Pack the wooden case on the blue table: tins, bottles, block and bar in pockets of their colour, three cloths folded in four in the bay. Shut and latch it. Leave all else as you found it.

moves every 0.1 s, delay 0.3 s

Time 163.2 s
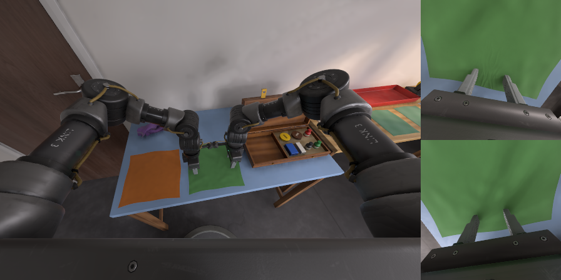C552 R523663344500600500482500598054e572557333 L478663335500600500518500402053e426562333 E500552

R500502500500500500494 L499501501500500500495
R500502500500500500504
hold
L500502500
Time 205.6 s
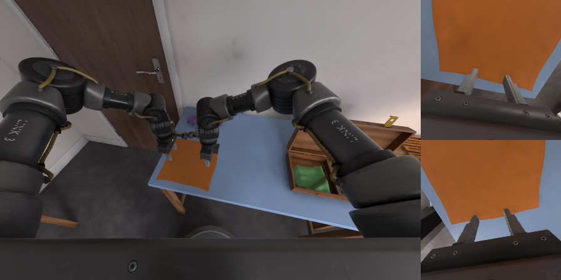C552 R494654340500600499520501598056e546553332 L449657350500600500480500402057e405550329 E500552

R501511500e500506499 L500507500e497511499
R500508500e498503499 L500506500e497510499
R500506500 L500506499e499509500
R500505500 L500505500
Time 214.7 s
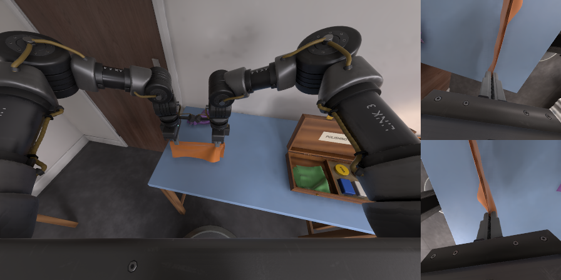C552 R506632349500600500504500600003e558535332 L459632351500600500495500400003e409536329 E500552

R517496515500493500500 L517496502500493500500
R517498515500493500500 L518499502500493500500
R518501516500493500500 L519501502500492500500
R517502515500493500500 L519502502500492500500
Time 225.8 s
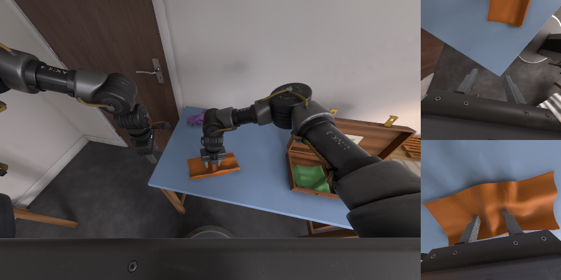C552 R500663339500600500598500519045e553565333 L439628332500600500518500402057e388528318 E500552

R501504499500500500494
hold
hold
hold
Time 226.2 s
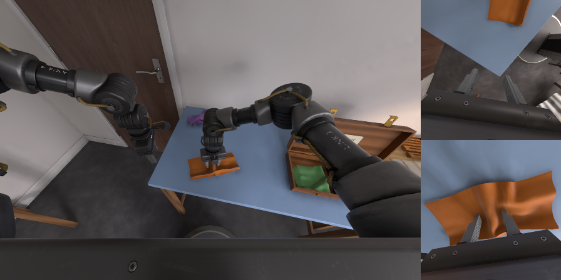C552 R500663339500600500598500518040e553565333 L439628332500600500518500402057e388528318 E500552

R500504499500499500495
hold
hold
hold
R501504500499500500493
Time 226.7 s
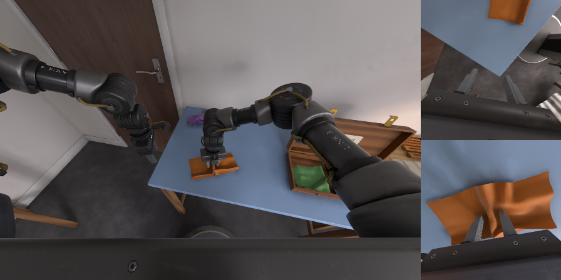C552 R500663339500600501598500519035e553565333 L439628332500600500518500402057e388528318 E500552

hold
hold
hold
R501504500500500500495
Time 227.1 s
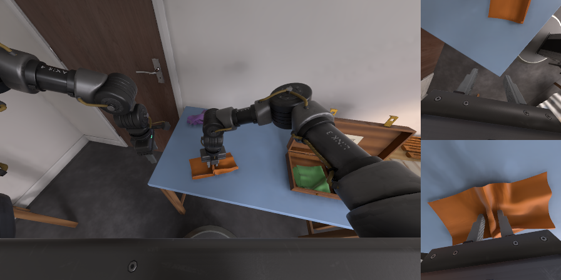C552 R500663339500600500598500519029e553565333 L439628332500600500518500402057e388528318 E500552

hold
hold
hold
R500504499500500500493
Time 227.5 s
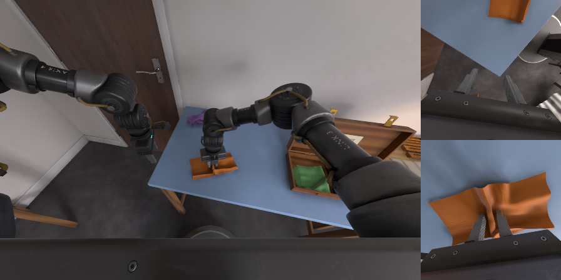C552 R500663339500600500598500519025e553565333 L439628332500600500518500402057e388528318 E500552

hold
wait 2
R501504499499500500494
hold
R501504500
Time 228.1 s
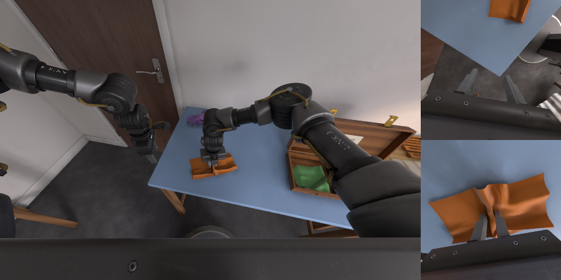C552 R500663339500600501598500519019e553565333 L439628332500600500518500402057e388528318 E500552

R501504500500500500500
R501504500500500500495
hold
hold
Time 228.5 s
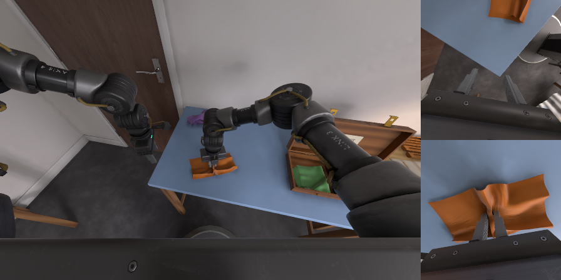C552 R500663339500600500598500519015e553565333 L439628332500600500518500402057e388528318 E500552

hold
R501504499500500500496
hold
hold
hold
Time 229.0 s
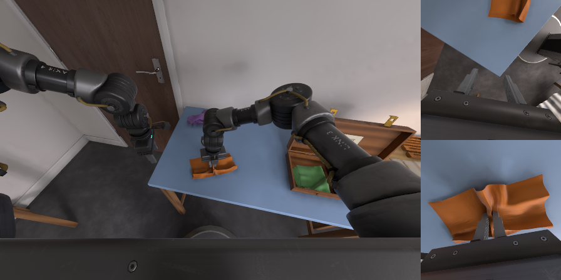C552 R500663339500600500598500519009e554565333 L439628332500600500518500402057e388528318 E500552

R501504500500500500497
R501504500499500500497
R501504500499500500497
hold
R500504499500499500497
hold
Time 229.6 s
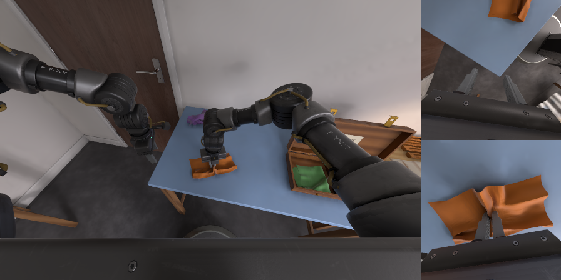C552 R500663339500600500598500518008e554565333 L439628332500600500518500402057e388528318 E500552

hold
hold
hold
hold
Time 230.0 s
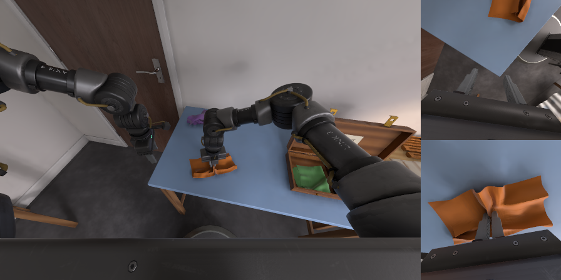C552 R500663339500600500598500519007e554565333 L439628332500600500518500402057e388528318 E500552

R500500500
R501496500
R501489501500500500497
R501483501
R500479501
R501478501
R501478502e503481501
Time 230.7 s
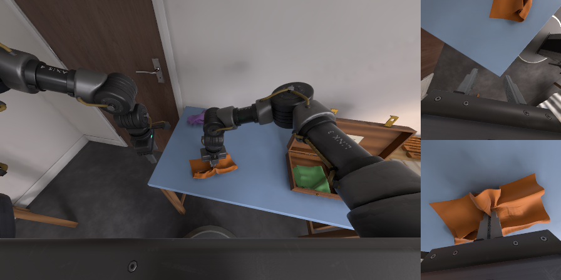C552 R500660338500600500598500519003e555563333 L439628331500600500518500402057e388527318 E500552

R502478503
R503477504
R504476506
R505475507
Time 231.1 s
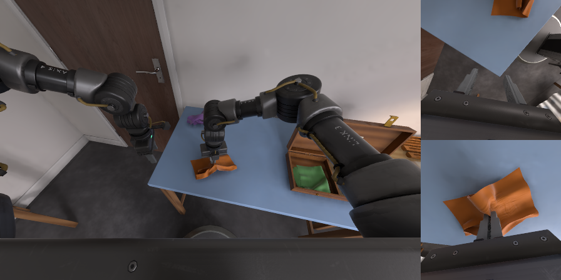C552 R500653339500600500598500519003e555558333 L439628332500600500518500402057e388528318 E500552

R506474508
R508474508
R509475509
R510477509e509482499
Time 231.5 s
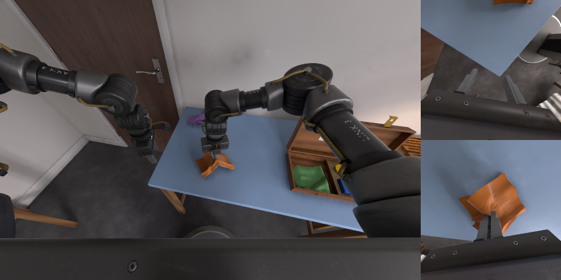C552 R502643342500600500598500519003e558550333 L439629332500600500518500402057e388528318 E500552

R510480508e507478498
R510484506e506475497
R511487504e507480497
R511490502
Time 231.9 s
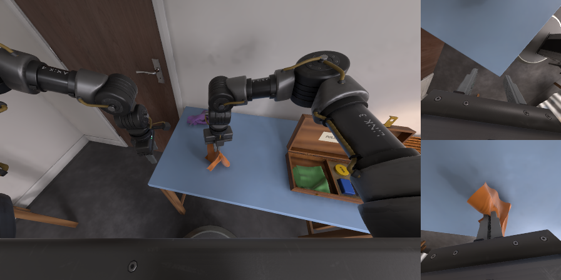C552 R505634345500600500598500519003e562543333 L439629332500600500518500402057e388528318 E500552

R512494501
R513498499
R514499499
R515499498
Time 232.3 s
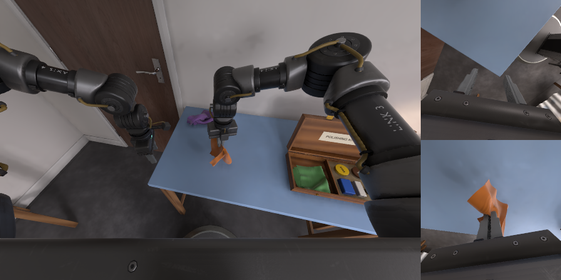C552 R510629346500600500598500519003e565537332 L439628332500600500518500402057e388528318 E500552

R516498498
R518499498
R519499498
R521499498
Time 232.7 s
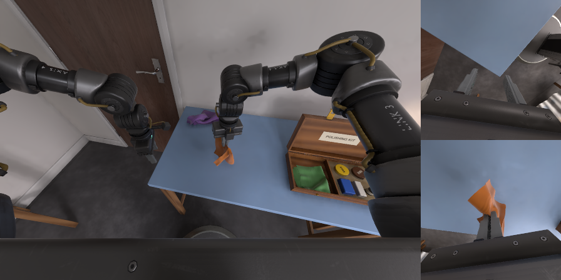C552 R514629346500600500598500519003e569537332 L439628332500600500518500402057e388528318 E500552

R523499498
R524499497e522495495
R525499497
R526499497
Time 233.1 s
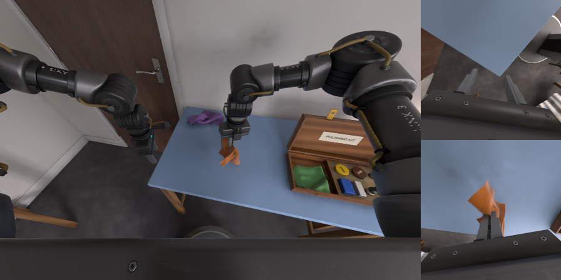C552 R521628345500600500598500519003e576537331 L439628332500600500518500402057e388528318 E500552

R526499496
R528500496
R528500497
R526500497500501500500
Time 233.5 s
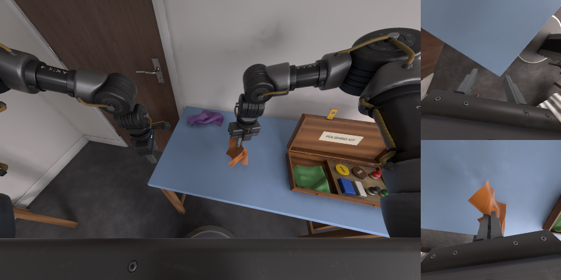C552 R531628344500600500598500519003e585535329 L439628332500600500518500402057e388528318 E500552

R522499497
R516500497
R511500499
R506500499
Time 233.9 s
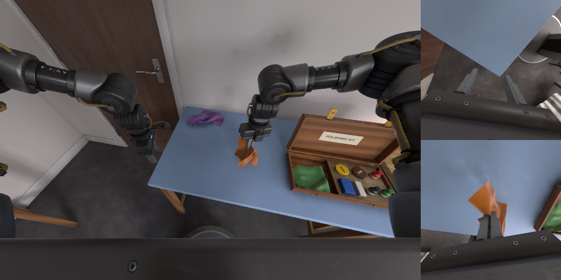C552 R542628343500600500598500518003e597535325 L438628332500600500518500402057e388528318 E500552

hold
hold
hold
hold
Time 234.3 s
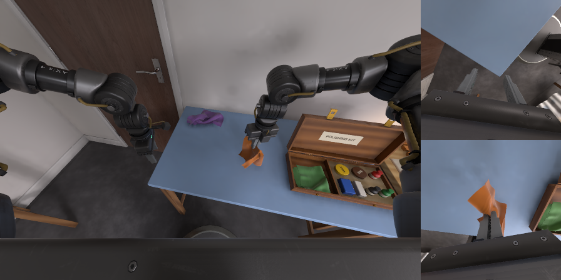C552 R546628342500600500598500518003e599535324 L439628332500600500518500402057e388528318 E500552

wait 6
R504501499500501500500
R508501498500503500500
R513503497500505501500
R517503496500506501500e515502493
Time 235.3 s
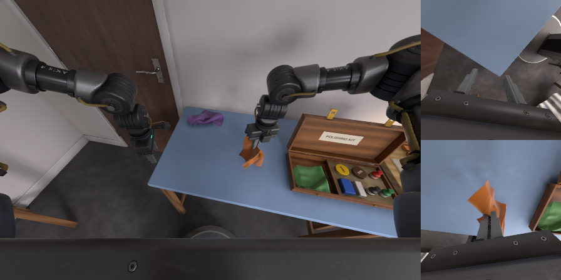C552 R546628342500600500598500518003e600535324 L439628332500600500518500402057e388528318 E500552

R520505495500507501500e519501491
R521505495500507501500
R521505495500508502500
R521505495500508502500
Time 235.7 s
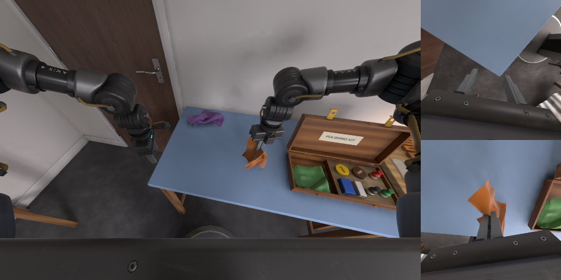C552 R551629341499600500599501512003e604537323 L439628332500600500518500402057e388528318 E500552

R521506495500508501500
R521506495500508501500
R522506495500508501500
R522506495500508502500
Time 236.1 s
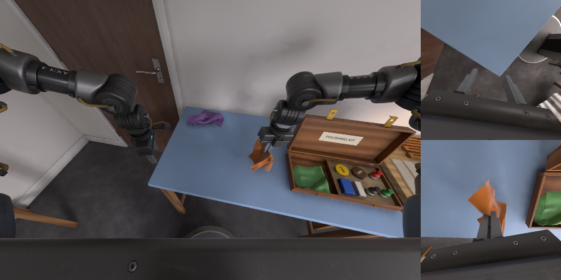C552 R560632339497600501600503500003e614539317 L439629332500600500518500402057e388528318 E500552

R521506495500507502500
R520507496500506503500
R520507496501504504500
R520508496501504504500
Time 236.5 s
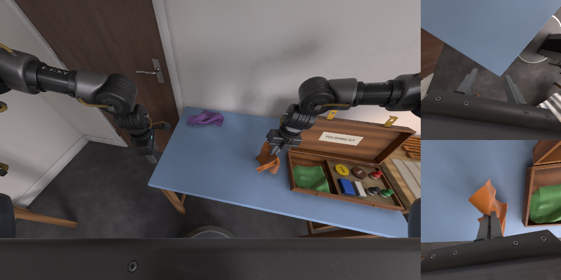C552 R568634337495600501599505490003e622541312 L439629332500600500518500402057e388528318 E500552

R520507495501504504500
R520508496500504504500e520505480
R520507496500504504500
R520507496500504504500
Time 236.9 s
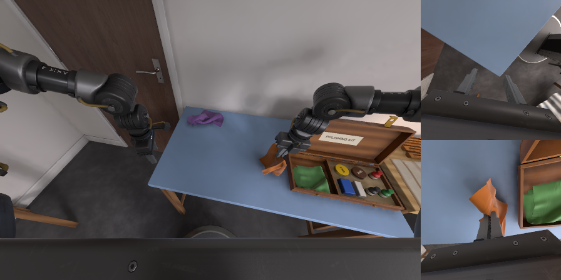C552 R576637336490599502598511485003e631545304 L439629332500600500518500402057e388528318 E500552

R520506496501503504500
R520506496501501505500
R520505495501500505500
R521505495501500505500
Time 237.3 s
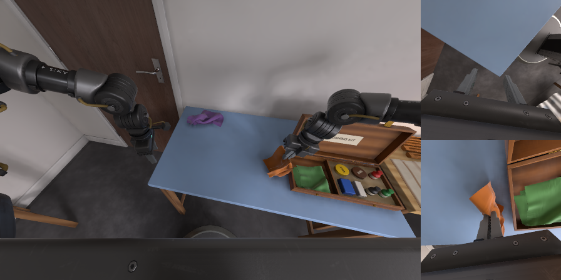C552 R584639334485599503597516480003e638547296 L439628332500600500518500402057e388528318 E500552

R521505496502500505500
R521505496501500505500
R520505496501500505500
R520505495501500505500
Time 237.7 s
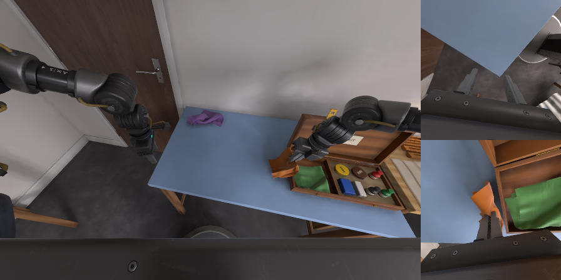C552 R591641333478597505595522480003e644550287 L439628332500600500518500402057e388528318 E500552

R521505495501500505500
R521505496501500506500
R521505496501500506500
R520506495502500506500
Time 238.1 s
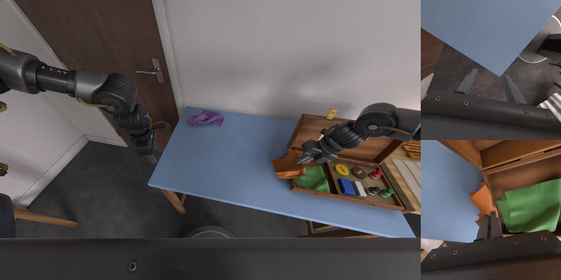C552 R598643331472596506594528481003e647551281 L439628332500600500518500402057e388528318 E500552

R520506495502500505500
R520506496501500505500e504502486
R520506496501500505500e504500489
R520506496501501505500
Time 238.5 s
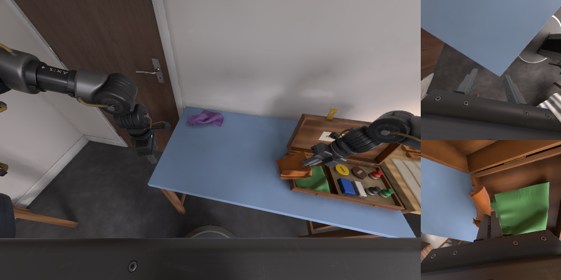C552 R607646329464593507591537482003e652554272 L438628332500600500518500402057e388528318 E500552

R520507496501501505500
R520508496501500505500
R520509496501500505500
R519509496501500505500
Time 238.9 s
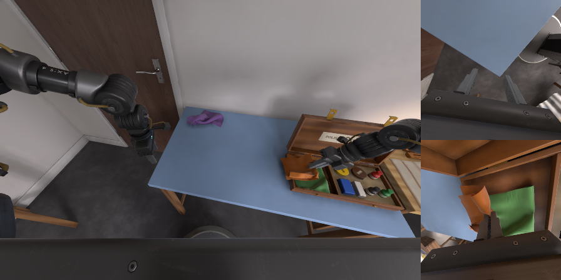C552 R615648328458590509589543482003e653555268 L439629332500600500518500402057e388528318 E500552

R519510496501500504500
R518510496501500504500
R516509496501500503500
R514508497
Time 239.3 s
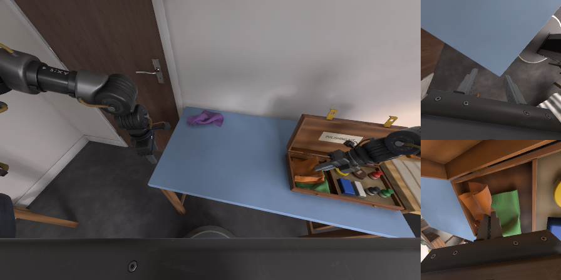C552 R622652327452587510586549483003e653556266 L439629332500600500518500402057e388528318 E500552

R510506498500500501500
R507504499500500501500
hold
hold
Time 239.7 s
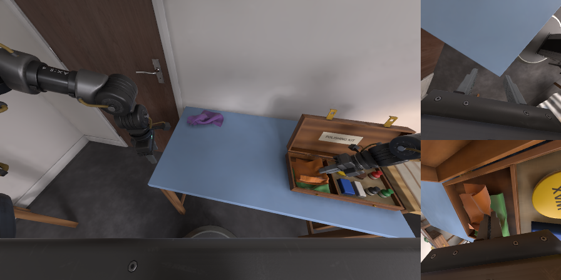C552 R627655325450586510584551483003e653558266 L438629332500600500518500402057e388528318 E500552

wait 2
R501501498500500501500
R502502496500500502500
R503503495501500503500
R503502495
